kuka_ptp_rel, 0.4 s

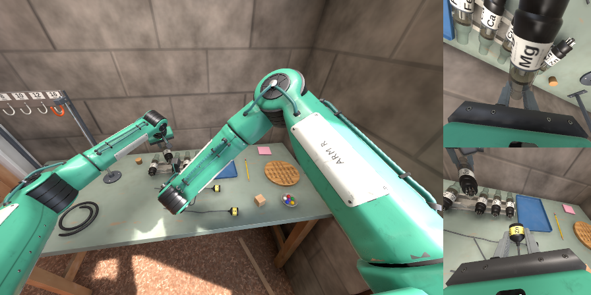R joints 110 -7 -129 106 52 -84 -69, 584 44 133, 82 -20 -54, 4 -92 40, 31. L joints 75 25 -69 69 49 -82 62, 820 206 140, 45 12 -89, -35 93 -5, 25. Torso joints 666. Camera 142 -9 620, 78 -11 -61, -13 -99 0

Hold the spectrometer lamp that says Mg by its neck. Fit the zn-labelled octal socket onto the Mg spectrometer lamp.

R: PTP_REL {A1 -0.23, A2 1.02, A3 0.50, A4 -0.87, A5 -9.77, A6 9.28, A7 -14.51}
R: GRIP(21.1)
L: PTP_REL {A1 -0.84, A2 1.04, A3 0.17, A4 5.15, A5 -2.11, A6 -3.58, A7 9.25}
L: GRIP(0.0)
SET_torso({t1 1.5})
